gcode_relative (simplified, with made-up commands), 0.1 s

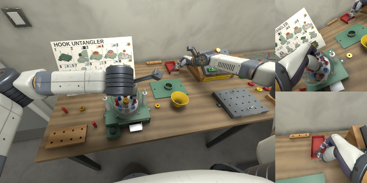R 709 -395 52, 24 52 -82, 90 -43 0, 1, tips 16 35 124, 17 58 126, 6 45 63, -10 43 56, -22 41 51. L 441 -57 143, 2 -18 -98, -100 1 -2, 2, tips 16 -34 124, 16 -57 125, 7 -45 62, -10 -43 56, -22 -42 50. Base. Head -10 49. Camera 127 -14 523, 65 -12 -75, -18 -98 0

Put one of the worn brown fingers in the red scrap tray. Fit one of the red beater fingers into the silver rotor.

T1 G91 G1 X0.0 Y0.0 Z0.0 A0.0 B0.0 C0.0 S0.5
T1 M100 (thumb) -1.6 -7.8 3.8
T1 M100 (index) -1.4 8.3 3.2
T2 G91 G1 X0.0 Y0.0 Z-1.0 A0.0 B0.0 C0.0 S0.0
